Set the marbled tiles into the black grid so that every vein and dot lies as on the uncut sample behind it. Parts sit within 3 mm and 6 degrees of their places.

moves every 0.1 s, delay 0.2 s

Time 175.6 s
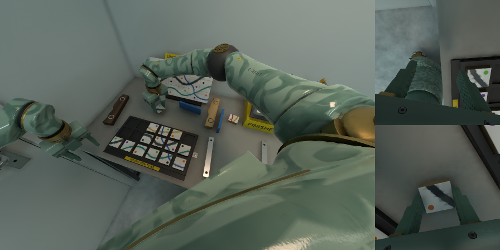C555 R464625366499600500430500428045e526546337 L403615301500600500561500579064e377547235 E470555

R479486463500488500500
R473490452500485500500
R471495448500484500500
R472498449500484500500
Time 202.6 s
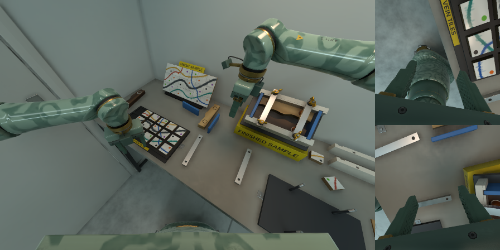C549 R553579338499600501558500582064e612526290 L448609317500600500592500539064e383546286 E500549

R561495486500501499500
R562496486
R561498486499501500500
R561499486
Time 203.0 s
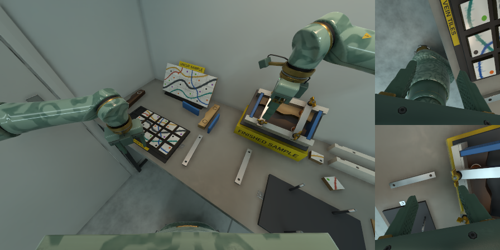C549 R579576331500600501559500581064e626527272 L448609317500600500592500539064e383546286 E500549

R561499487500501499500
R561500487
R561504486500501499500
R560509486
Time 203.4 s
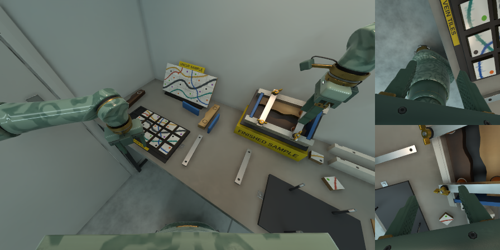C549 R606575325499600501560500580064e634530257 L448609317500600500592500539064e383546286 E500549

R557519487500501499500
R552530489500502499500
R544541491
R535549492
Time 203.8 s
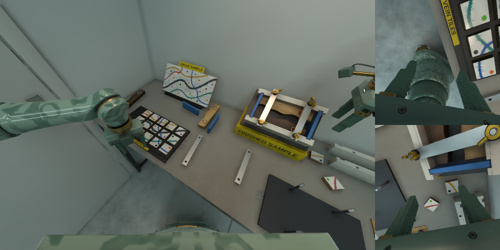C549 R631581319499600501561500579064e637534246 L448609317500600500592500539064e383546286 E500549

R526556494
R518558496
R511554497500501500500
R506548498e499503511
